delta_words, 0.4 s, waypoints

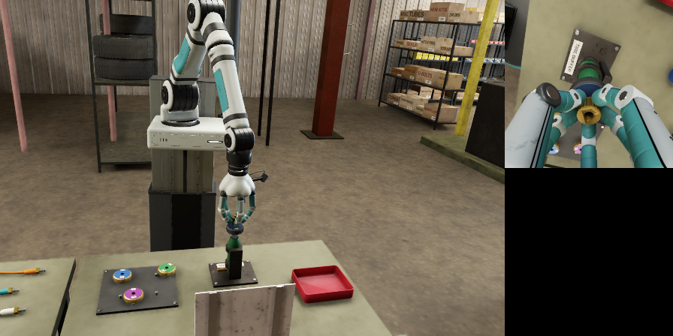R -16 581 1098, 0 100 0, -35 0 -94, 21, tips 0 -19 146, 18 -5 147, 11 15 147, -11 15 146, -18 -5 146. Base. Camera 786, 2 35 94, 100 -6 0

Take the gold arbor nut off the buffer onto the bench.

R away 1 ccw 48 close 15t500510495i486504493m491488492r509489493l512504494 B500499500
